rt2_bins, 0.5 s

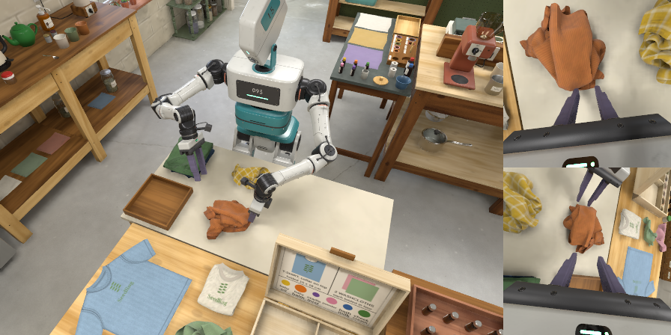R 550 -108 1000, 35 32 -88, 93 1 37, 50. L 570 129 845, -1 -21 -98, -100 3 0, 38. Base. Camera 1251 363 2018, -61 -22 -76, -33 94 0

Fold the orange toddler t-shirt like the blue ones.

0 128 128 128 128 128 128 156 128 128 123 128 128 128 180 128 128 128
